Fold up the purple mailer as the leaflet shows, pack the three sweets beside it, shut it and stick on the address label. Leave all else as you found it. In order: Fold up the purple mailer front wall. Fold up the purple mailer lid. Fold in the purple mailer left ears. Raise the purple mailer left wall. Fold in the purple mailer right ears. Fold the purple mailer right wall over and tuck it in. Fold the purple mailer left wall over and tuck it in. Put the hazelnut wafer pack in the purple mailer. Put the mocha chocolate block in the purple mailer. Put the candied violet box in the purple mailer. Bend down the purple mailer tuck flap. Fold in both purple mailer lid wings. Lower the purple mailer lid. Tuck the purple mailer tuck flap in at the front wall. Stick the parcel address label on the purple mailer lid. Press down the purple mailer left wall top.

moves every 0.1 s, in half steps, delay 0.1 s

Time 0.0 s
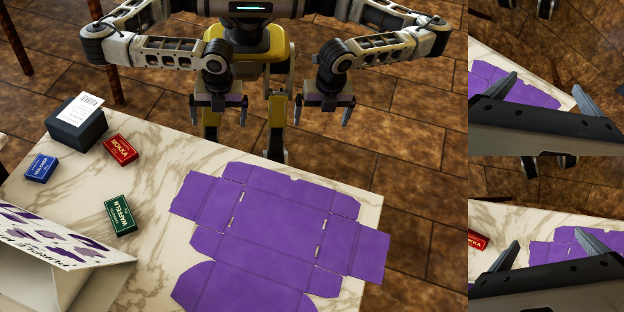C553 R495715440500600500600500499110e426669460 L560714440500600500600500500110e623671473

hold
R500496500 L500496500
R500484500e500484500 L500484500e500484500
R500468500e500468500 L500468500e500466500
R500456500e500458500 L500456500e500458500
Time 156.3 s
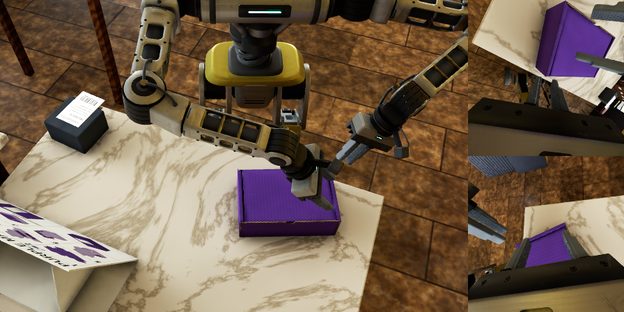C553 R562714388565576503483518403064e459661409 L573716412457590492410456497020e649653466

R512444448520540432500 L575440461498504461500
R495440436518544432493 L570442462496504464500
R474440425516548436500 L543464478499502477500
R456444416516552440493 L515488492
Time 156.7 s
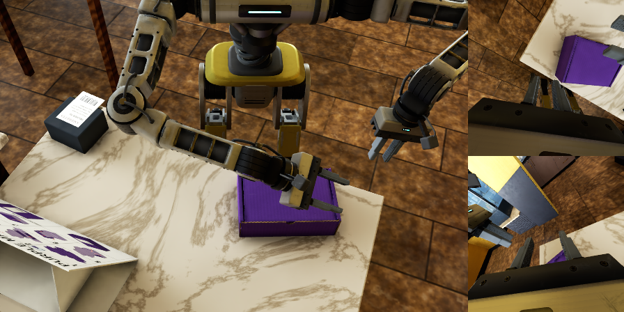C553 R563702376593535486471545416051e449677415 L589703405481598491402481500026e648649463

R437450410515554442500
R422456409511558445492
R406464412512560448500
R395470420511562449500
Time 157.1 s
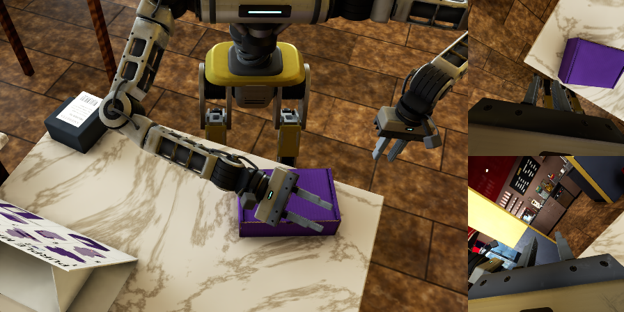C553 R550692358589503454464565434036e441688423 L589703404483598492401483499026e648649462

R390484430513564450500
R387494440514566453500
R390508455517566455500e507538524
R397518472521566457500
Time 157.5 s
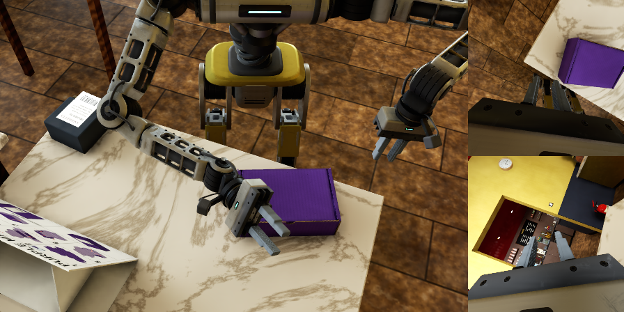C553 R526688342554482418466585459036e437694429 L589703404483598492401483499026e648649462

R410532491526566459500
R426544511531564460500
R447554535536562462500
R468562556541560465500
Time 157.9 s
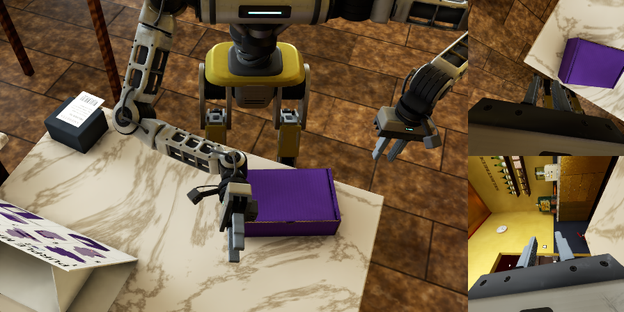C553 R506695340503491400483598491036e444704434 L589703404483598492401483499026e648649462

R492568579547556466500
R510566592549550472500e590530523
R514540564532530483500
R508512523512510495500
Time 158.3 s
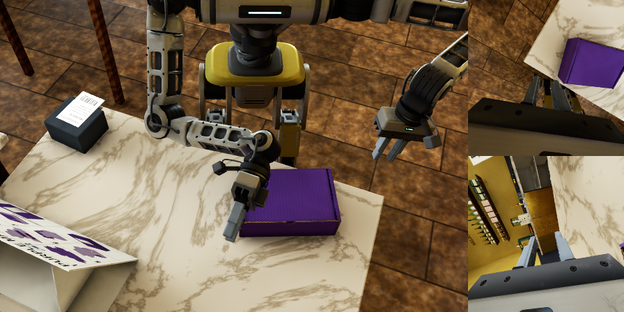C553 R502711358462532413512595529036e461712440 L589703404483598492401483499026e648649462

hold
hold
hold
hold
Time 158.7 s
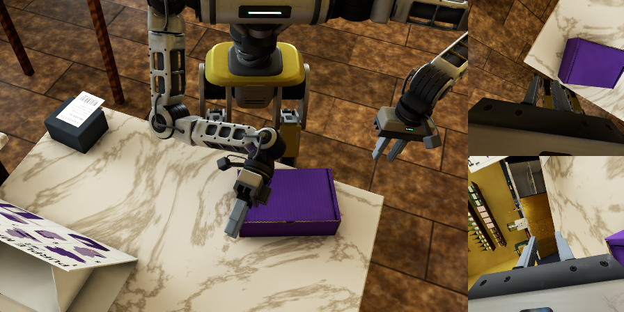C553 R503711359461534415514594531036e464713440 L589703404483598492401483499026e647649462

B499500498
B496500491
B493500481
B489500471
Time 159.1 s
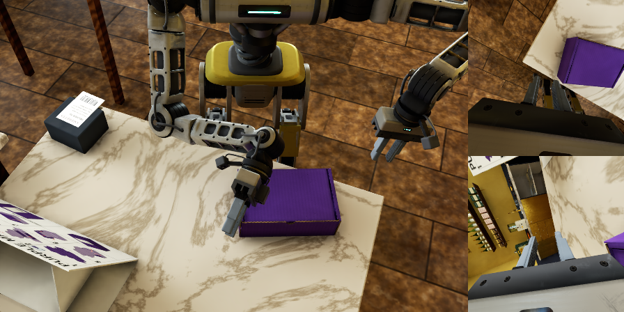C553 R500711360459534415514594531036e463713441 L588703404483598492401483501026e647649461

R497500501 L498500499 B486500462
L498498499498502499500 B483501453
R497500501 B480501445
B477501438
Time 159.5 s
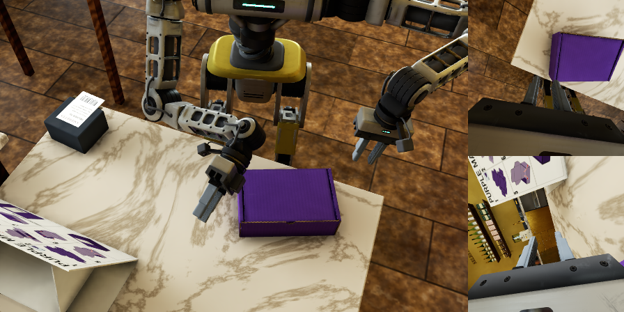C553 R486711368451534420517594529036e458713454 L578703403482598494402483512026e643649453

L497500501 B475502433
B473502428
R500500500 B472502425
B472502423
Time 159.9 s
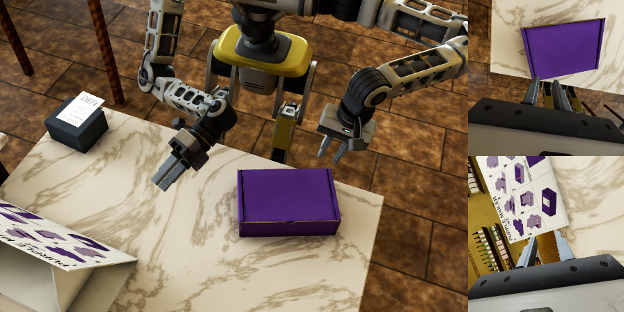C553 R462711389435534432523594525036e451713479 L558703404482598497407483532026e632649439

B472502422
B472502421
B472502423
B473502427
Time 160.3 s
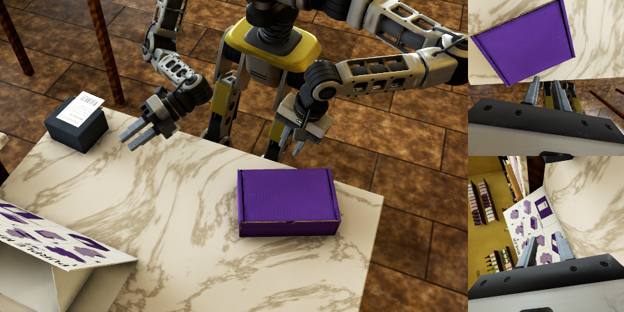C553 R436711423420534451529594518036e450713509 L534703411482598502419483556026e616649427

B474502431
B476502436
B479501442
L501500498 B482501450
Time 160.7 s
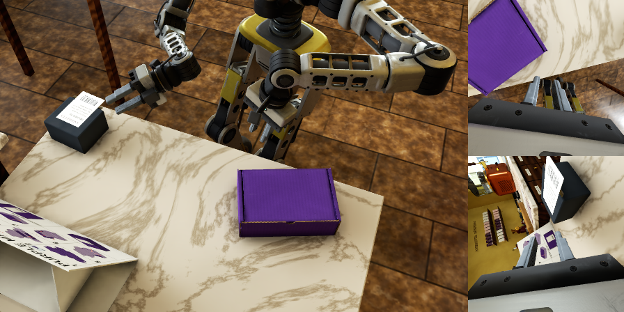C553 R425711453411534469532594512036e456713535 L517703422482598506432484572026e601649419

R501500498 B485500458
B488500467
B491500476
L503500499 B495500486
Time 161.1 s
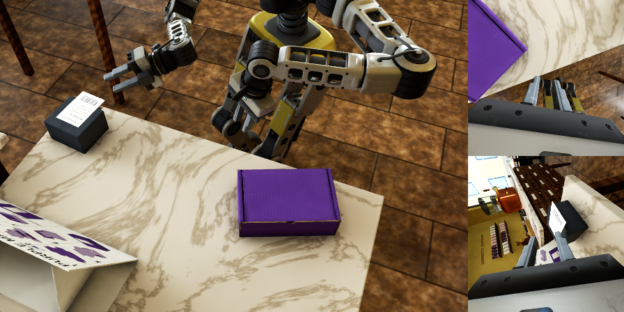C553 R420711471408534480533594508036e462713550 L508703429483598508441484579026e590649416

R502500496
hold
hold
hold
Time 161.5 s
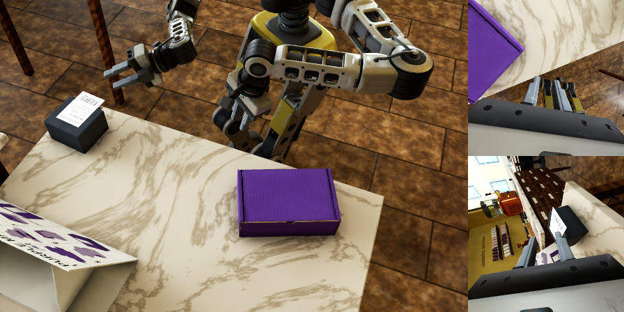C553 R420711473408534482533594507036e464713552 L508703430483598508443483580026e589649416

R496530500499498502500
R490558497
R484564496499498502500
R480552494
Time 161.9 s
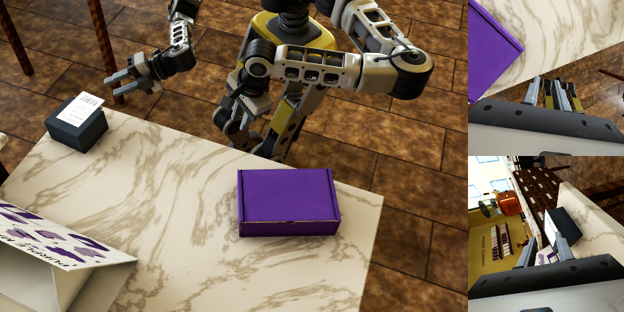C553 R419717473408533481533594507036e464714554 L508703430483598508443483580026e589649416

R476532494
R470514493
R465508493
R467508494
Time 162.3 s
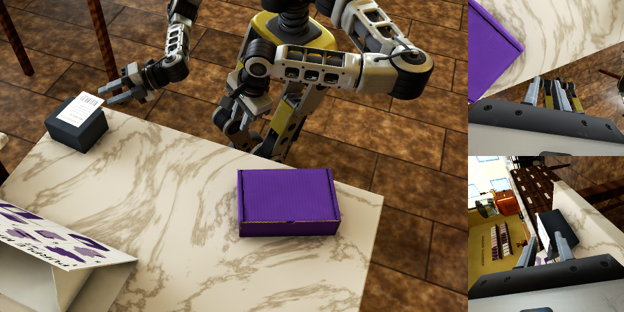C553 R413725471408533480532595507036e464714554 L508703430483598508443483580026e589649416

R480502496
hold
hold
R502500501500500500464
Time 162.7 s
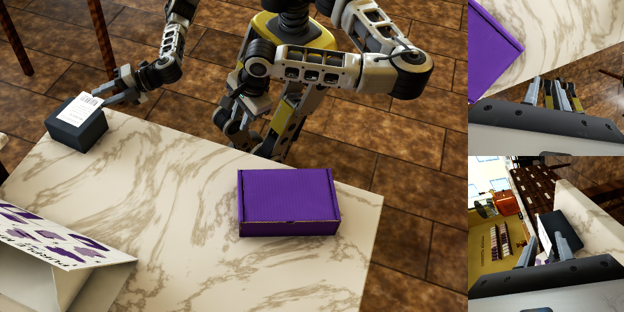C553 R409726471408533480532594507036e462713554 L508703430483598508443483580026e589649416

hold
hold
hold
R500508500
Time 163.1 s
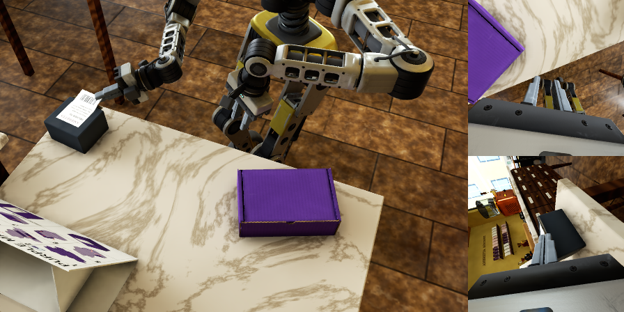C553 R409725471407532480531595506000e462712554 L508702430483598508443483580026e589649416

R499498497
R498484495
R498468492
R495458488
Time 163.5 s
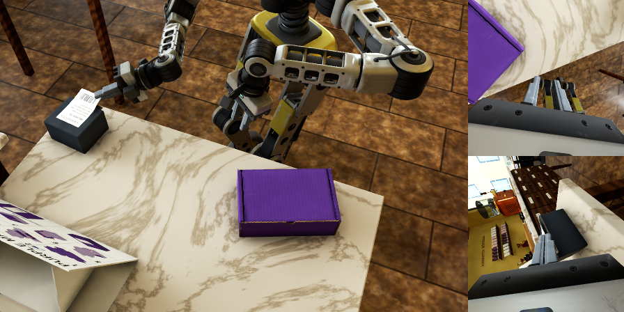C553 R409724470407532481532595507000e462712553 L508703430483598508443483580026e589649416

R493450487
R495442488
R495440488
R494448490e483480484
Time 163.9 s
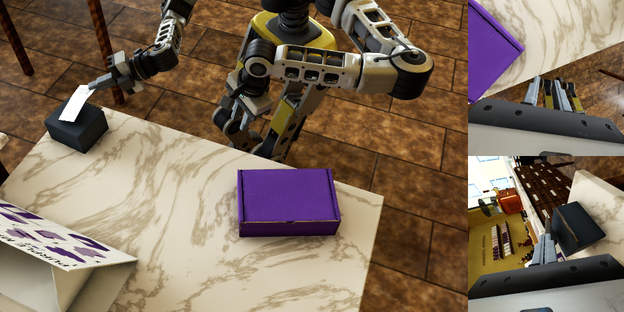C553 R408711468408533480532594507000e460709550 L508703430483598508443483580026e589649416

R495466493
R497484496
hold
hold
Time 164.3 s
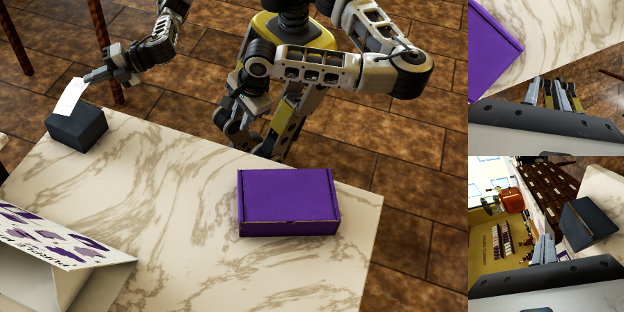C553 R407705466408533480532594507000e458706547 L508703430483598508443483580026e589649416

hold
hold
hold
hold
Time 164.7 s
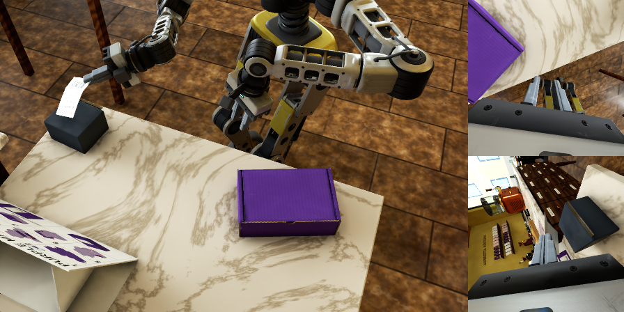C553 R407705466408533480532594507000e458706547 L508703430483598508443483580026e589649416

R500502500
hold
hold
hold
